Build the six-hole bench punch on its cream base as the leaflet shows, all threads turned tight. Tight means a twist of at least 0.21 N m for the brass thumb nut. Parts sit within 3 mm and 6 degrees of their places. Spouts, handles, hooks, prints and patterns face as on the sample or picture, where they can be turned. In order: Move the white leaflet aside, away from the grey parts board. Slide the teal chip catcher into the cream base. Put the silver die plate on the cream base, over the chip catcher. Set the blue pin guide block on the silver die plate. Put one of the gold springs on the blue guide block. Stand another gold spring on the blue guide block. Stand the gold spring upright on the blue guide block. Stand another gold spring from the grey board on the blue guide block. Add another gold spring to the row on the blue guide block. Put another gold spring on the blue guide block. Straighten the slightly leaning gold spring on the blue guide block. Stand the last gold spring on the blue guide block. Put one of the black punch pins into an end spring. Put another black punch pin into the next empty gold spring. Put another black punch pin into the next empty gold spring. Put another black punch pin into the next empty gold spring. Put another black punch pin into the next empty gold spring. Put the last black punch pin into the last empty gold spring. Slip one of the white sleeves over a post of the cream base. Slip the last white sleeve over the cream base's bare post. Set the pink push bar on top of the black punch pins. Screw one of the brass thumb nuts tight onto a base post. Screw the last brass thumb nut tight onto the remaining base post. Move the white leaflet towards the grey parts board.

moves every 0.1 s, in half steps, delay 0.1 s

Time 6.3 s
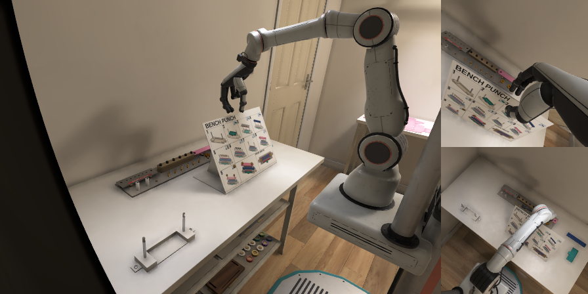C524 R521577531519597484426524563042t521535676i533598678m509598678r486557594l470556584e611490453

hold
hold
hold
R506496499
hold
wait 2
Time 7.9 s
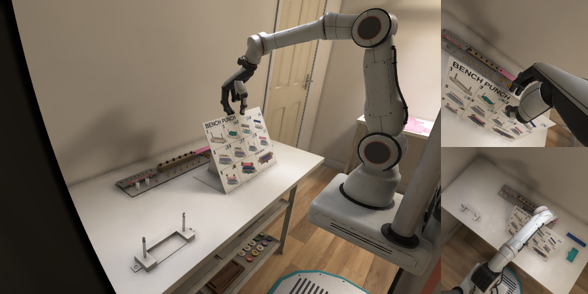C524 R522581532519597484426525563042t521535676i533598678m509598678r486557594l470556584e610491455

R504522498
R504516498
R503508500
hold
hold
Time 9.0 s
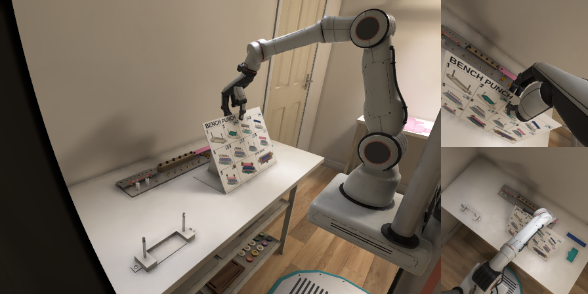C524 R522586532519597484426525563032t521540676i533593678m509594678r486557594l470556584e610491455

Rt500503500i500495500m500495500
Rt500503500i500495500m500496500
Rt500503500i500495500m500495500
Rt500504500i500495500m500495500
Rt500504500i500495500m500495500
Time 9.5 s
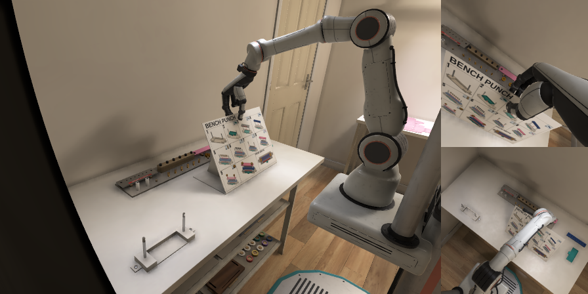C524 R522586532519597484426525563022t521544676i534586678m509587678r486557594l470556584e610491455

Rt500504500i500495500m500495500
Rt500504500i500495500m500495500
Rt500504500i500495500m500495500
Rt500504500i500495500m500495500
Rt500504500m500495500
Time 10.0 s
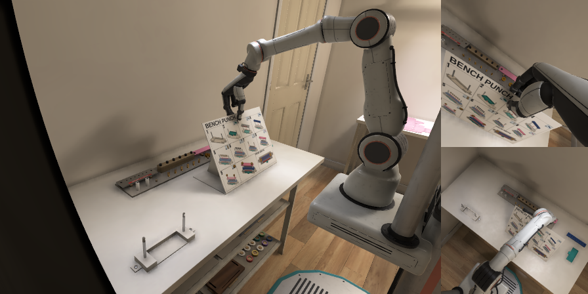C524 R522586532519597484426525563007t522551676i534578678m509579678r486557594l470556584e610491455

Rt500504500i500500499m500495500
Rt500504500
Rt500504499i499496499m500498499
Rt501513495i498491498m500494496r500500497l500500497
Rt502521492i497487497m499490494r500500496l501500496
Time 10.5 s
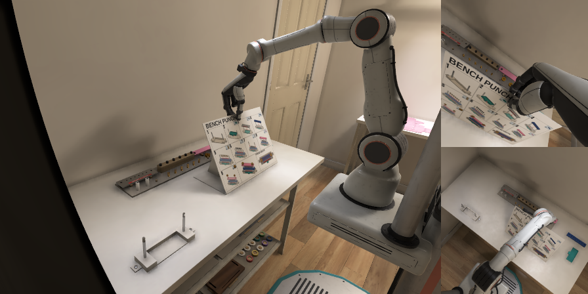C524 R522586532519597484426525563001t522554677i534577678m509575679r486557594l470556584e609491455

Rt502523491i497488496m499488494r500500496l501501496
Rt502523491i497488495m499488494r500500496l501501496
Ri498488495r500500496
Rr500501496l501501497
Rr500501496l500501497
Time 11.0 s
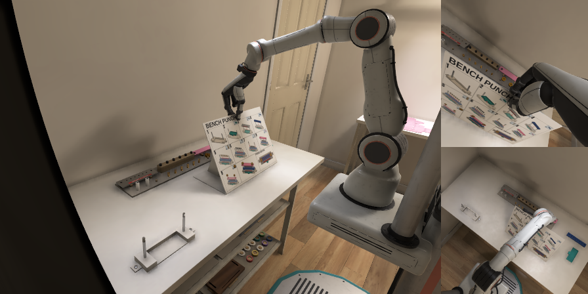C524 R522586532519597484426525563000t522556676i534574678m509574678r486557587l470557578e609491455

R507496495502502501500
R510492490502502504500r499501496l500501497
R519488482503500505500
R527482478505498507500r499501497l500501497
R534478473507500508500
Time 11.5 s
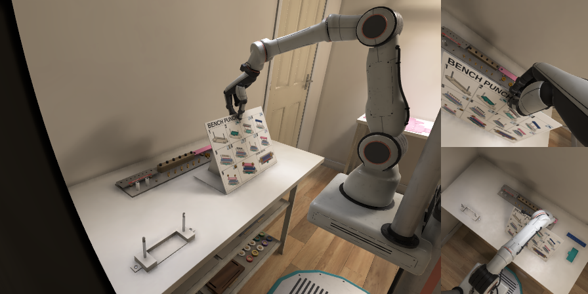C524 R524585530517597485426523564000t522556676i534574678m509574678r486559582l470558574e612490453

R535480472507500508500r500502498
R535482472507500508500
R535482472507500508500
R536482470507500508500
R535482469507500508500
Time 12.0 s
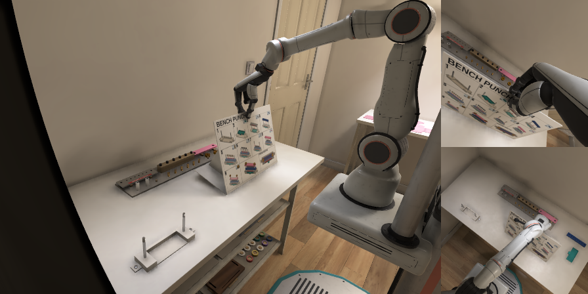C524 R532581523509599492425512565000t522555676i534574678m509574678r486560580l469559572e625486440

R527478476503500505500
R517470485502500501500
R509468495500500500500
R504470498
R500480500
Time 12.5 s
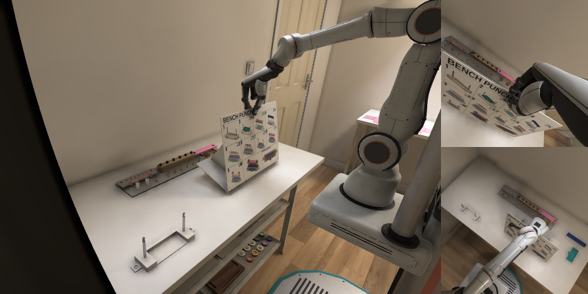C524 R538574518504600496424506565000t522555676i534574678m509574678r486560580l469559572e634486431

R500490500
hold
hold
Rt503523492i496488495r500501499
hold
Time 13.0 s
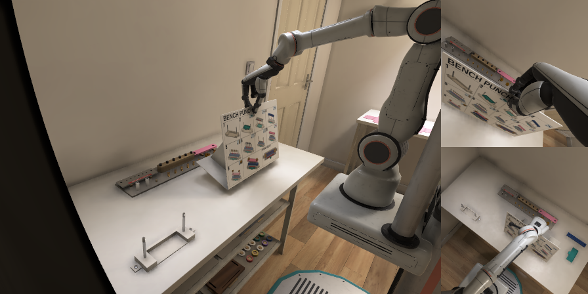C524 R538573518505600495424507565000t522555676i534574678m509574678r486560580l469559572e634486431

hold
R500498500
hold
R500498500
hold
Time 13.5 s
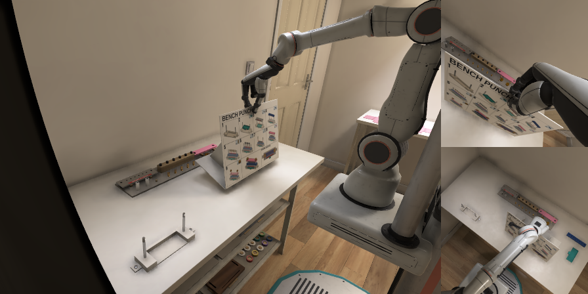C524 R538573518505600495424507565000t522555676i533574678m509574678r486561579l469559572e634486431

hold
hold
hold
hold
R510498503
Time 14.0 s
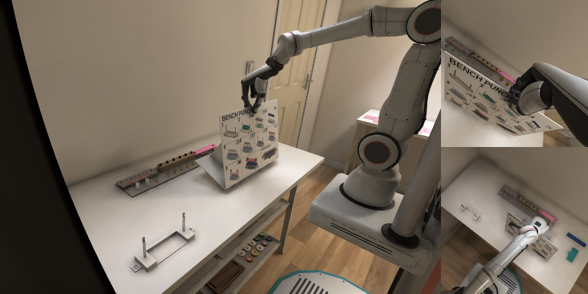C524 R538573518505600495424507565000t522555676i533574678m509574678r486561579l469559572e634486431

R522498507
R538496513502500501500
R550496517i497487494m499490495
R565496521
R575498524
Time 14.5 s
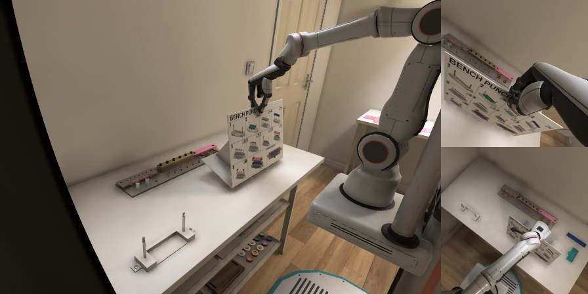C524 R547573521504600496424506565000t522555676i533574678m509574678r486561579l469559572e636486428

R580496525
R580498528
R579498527500498497500
R579498527
R579496527
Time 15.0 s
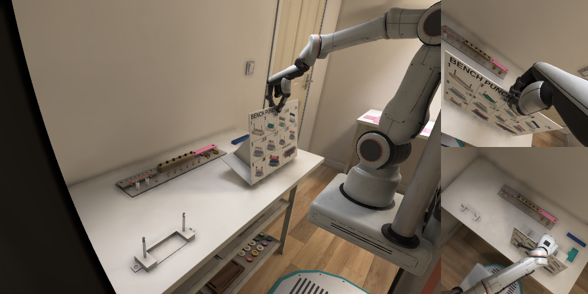C524 R566573528504600496424506564000t522556676i533574678m509574678r486561579l469559572e637486423

R580498528
R580498528
R580498528
R580498528501500498500
R579498527
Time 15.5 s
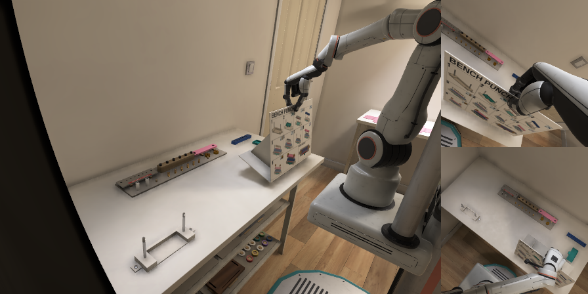C524 R589573536504600496424505564000t522556676i533574678m509574678r486561579l469559572e634486422

R571500523
R558502520498498499500
R534512512
R516520505500500497500
R503526500
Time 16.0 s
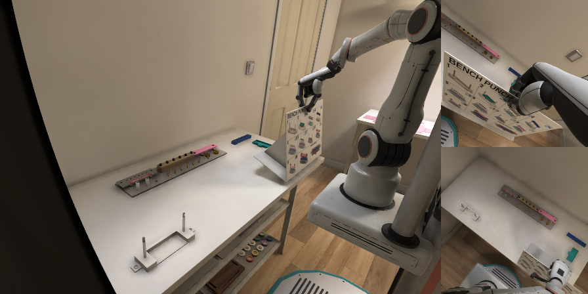C524 R604574541504600496423505563000t522556676i533574678m509574678r486561579l469559572e631486426

R496520502
R485516509498500496500
R475514519495500493500
R469512526493500492500
R466514527493500492500
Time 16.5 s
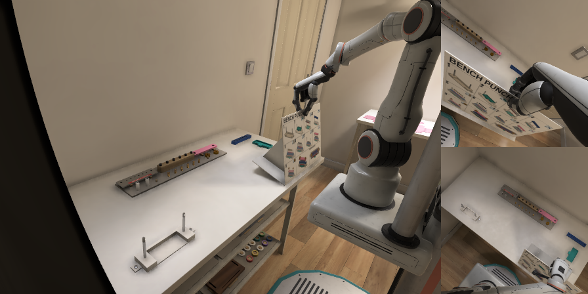C524 R601580544508600494423510563000t522556676i533574678m509574678r486561579l469559572e632485431

R466514527495500493500
R469516524495500493500
R473516522495500493500
R474516520497500495500
R478514515495500496500
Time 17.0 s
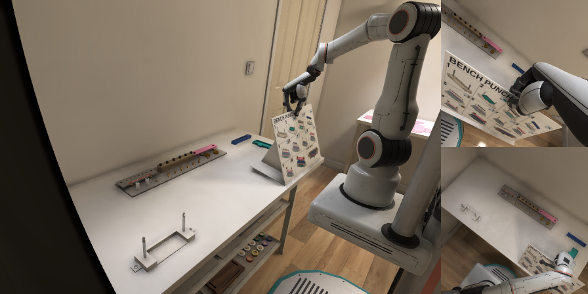C524 R593583551515598488425520563000t522556676i533574678m509574678r486561579l469559572e630486443

R482514514497500498500
R484510513498500496500
R487508510
R493506505500500500500
hold
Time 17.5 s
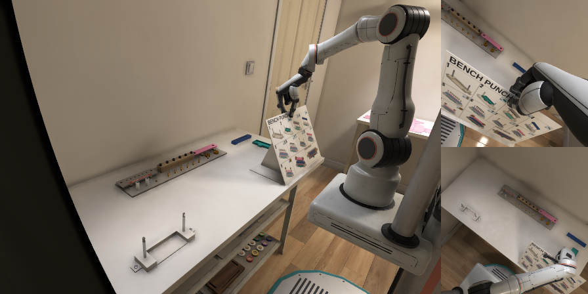C524 R588586555519597485425524562000t522556676i533574678m509574678r486561579l469559572e627487451

R501498498t502522492i498486495
hold
R501500498t501517494i498490496m499492496
Rt500506498i498497498m500497498
R501500498500500500500t500499500i498501500m500501500
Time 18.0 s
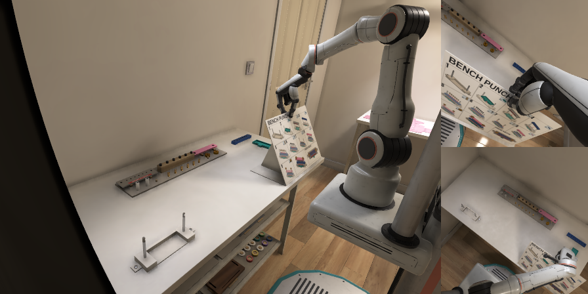C524 R588587555519597485425524562000t522555676i534574678m509575678r486561579l469559572e627487452

Rt500499500i499501500m500501500
Rt500498500i499502500m500501500
Rt500498500m500502500
Rt500495500i500508500m500507500r500499502l500499502
Rt500488500i501512500m500513500l501496504
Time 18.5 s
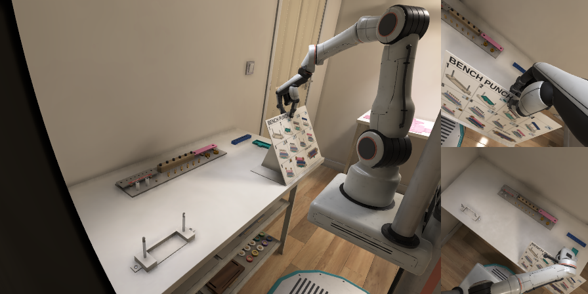C524 R588587555519597485425524562004t522552676i533577678m509577678r486561579l469559572e627487452

Rt500484500i501516500m500516500r500497509l501497507
Rt500485500i501515500m500515500r500498506l501499505
Rt500492500l501500504
Rr500500503l501500502
Rl500500502
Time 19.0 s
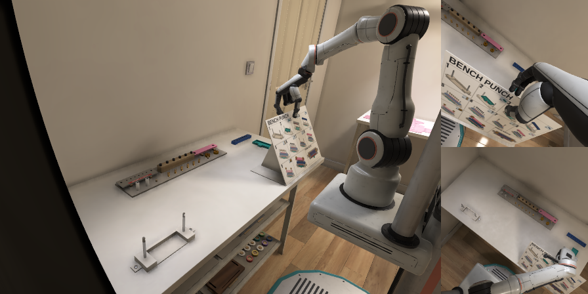C524 R588587555519597485425524562041t522535676i534597678m509597678r486558587l470556579e627487452

Rr500500503l500500503
Rr499500503
Rl501500503
Rr500500503
Rr500499502
Rr500499502l500500501
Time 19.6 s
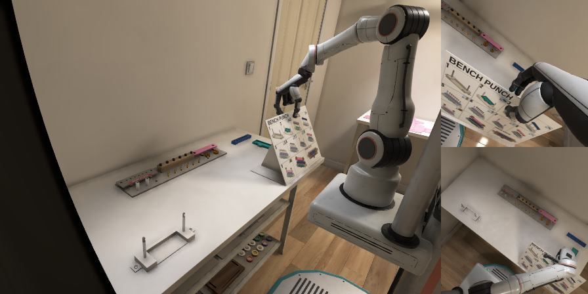C524 R588587555519597485425524562043t522534676i534598678m509598678r486558593l470556584e627487452

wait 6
R500490497
R500480497
R501468498
R500462500
R501454498
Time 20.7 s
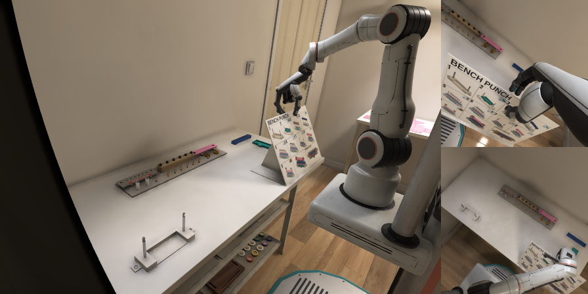C524 R588584555519597485425524562043t522534676i534598678m509598678r486557594l469555585e627487451

R501448498
R501448498
R500454500
R500466500
R501476498
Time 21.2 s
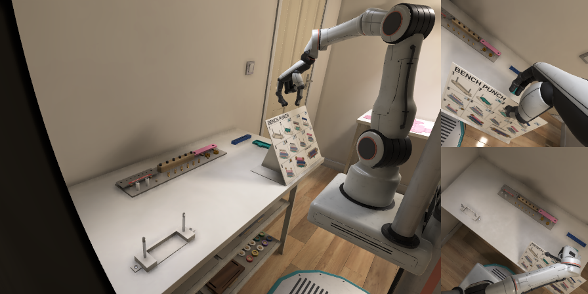C524 R588570555518597485425524562043t522534676i534598678m509598678r486557594l469555585e628487448

hold
R500496500
hold
hold
hold
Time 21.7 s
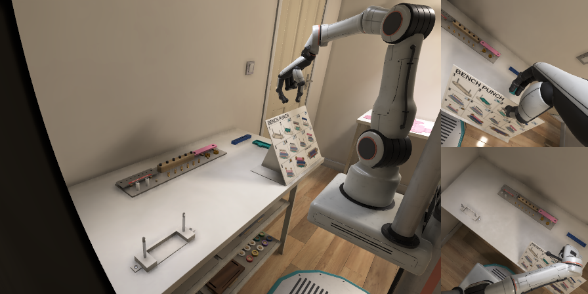C524 R588567555519597485425524562043t522534676i534598678m509598678r486557594l469555585e628487448

hold
hold
R501498496
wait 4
Rt500495502i499507502m499495497
Rt499480503i496524503m498476480
Rt500467502i493535502m498466456
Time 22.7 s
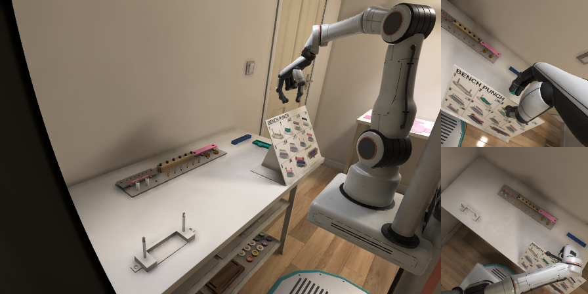C524 R588567554519597485425524562044t522533677i534600679m509597678r486557594l469555585e628487448

Rt500458497i491536497m500470443
Rt501468496i492527495m501490455
Rt500482496i494515495m502499472
Ri497507498m501501488
Rm500499494
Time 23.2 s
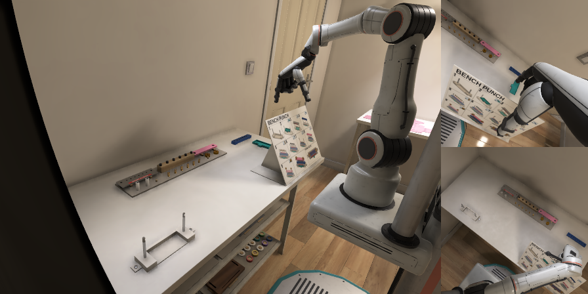C524 R588567554519597485425524562099t522485675i523647677m508563611r486557594l469555585e628487448

hold
Rm500500499
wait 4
Rt500503501i500499500
R499498502500504500500t500512502i500494502
R498498506502508501500t500517502i500489502
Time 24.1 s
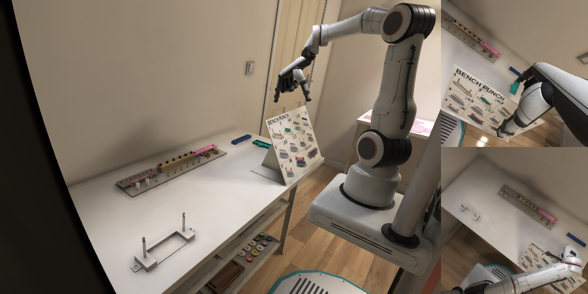C524 R588567554519597485425524562099t521485675i521648676m509562605r486557594l469555585e628487448

R496496512503512500500t500514501i500485502
R493494515504518498500t500510499i500487500
R489494520506524499500t500509499i500490499
R489494524507528501500t500511500i500490500
R488496528508532499500t500514500i500488500
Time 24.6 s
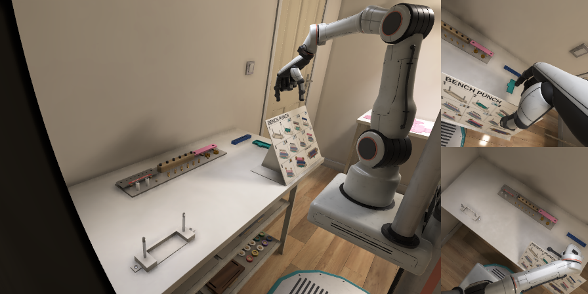C524 R586566558517597485435523572069t521505676i522629678m509562605r486557594l469555585e628487448

R486498530508534499500t500512499i499487500
R484500530510534497500t500510496i500489497
R484504530510534497500t500508491i500488487
R484508530508534496500t501509484i502488480
R486512530508534496500t501506486i502490483
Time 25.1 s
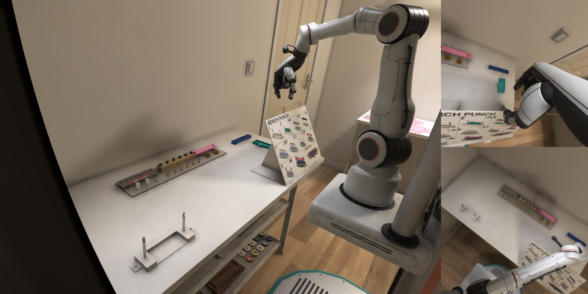C524 R582567567513598486461518591041t521523673i521609674m509562605r486557594l469555585e625487451

R486516530508534496500i502490491
R485520532508536496500t501506493i501490497
R484526530508534496500t502512495i501494499
R484532530507534495500i501495500
R485536529507534495500t501507499
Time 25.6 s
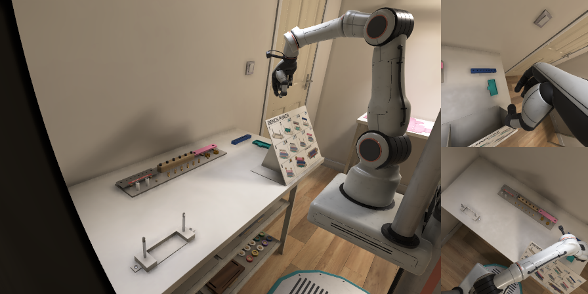C524 R578572576512599488494513599021t523535655i524593656m509562605r486557594l469555585e620489458

R486540530508536493500t500498500i499500500
R485542529506536492500t500501499i500497498m500500499r500500498l501500499
R484546530505536494500t500499500i500499500m500500501r501500500l501500500
R484554530505534494500t500501500i500499500m500500501r500501500
R485560532505534494500t501506498i501494498m500500498r500501498l500500498
